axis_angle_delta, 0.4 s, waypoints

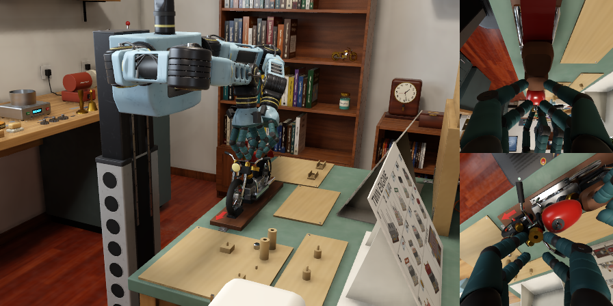R 354 -71 984, 12 -7 -99, 49 87 0, 21, tips 18 -20 131, 19 18 131, -19 17 131, -19 -18 131. L 338 46 972, 1 -62 -79, 100 0 1, 21, tips 18 18 130, 19 -19 130, -19 -13 128, -19 13 128. Base. Camera 803 -1242 1370, -38 88 -29, 91 40 2

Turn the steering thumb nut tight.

right position: -0.5 -0.6 0.0; rotation: 0.01 0.01 -1.00 25.3; gripper: 0.2; thumb: 0.0 0.8 -0.3; index: 0.0 -1.3 -0.5; middle: 0.0 -1.2 -0.4; ring: 0.0 1.3 -0.4
left position: 0.0 0.0 -0.6; rotation: -0.51 0.86 0.07 0.2; gripper: 0.6; thumb: 0.0 -0.4 0.0; index: -0.2 0.5 0.0; middle: 0.0 0.0 0.0; ring: 0.0 0.0 0.0
base: 0.0 0.0 0.0
